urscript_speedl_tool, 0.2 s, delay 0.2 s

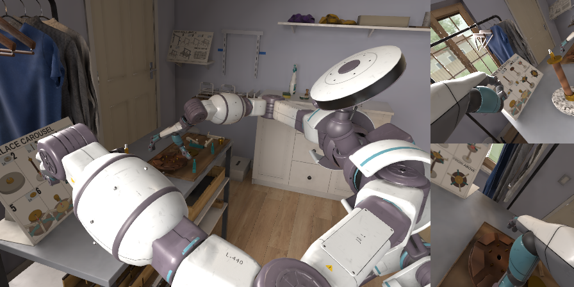R -185 591 1310, -1 100 0, -93 -1 37, 119, tips 21 -40 135, 30 155 136, 6 155 136. L -366 404 667, -24 94 24, 65 33 -68, 0, tips 45 -96 117, 40 -136 150, 7 -49 81. Base. Camera 1469, 1 37 93, 100 -4 0

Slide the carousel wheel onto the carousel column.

speedl(in_tool([0.000, -0.001, 0.039, 0.00, 0.00, 0.00]), a=5) # right
rq_move(0) # right
set_thumb([0.000, 0.000, 0.000]) # right
set_index([0.000, 0.000, 0.000]) # right
set_middle([0.000, 0.000, 0.000]) # right
speedl(in_tool([0.000, 0.000, 0.000, 0.00, 0.00, 0.00]), a=5) # left
rq_move(255) # left
set_thumb([0.000, 0.000, 0.000]) # left
set_index([0.000, 0.000, 0.000]) # left
set_middle([0.000, 0.000, 0.000]) # left
set_base([0.000, 0.000, 0.00])
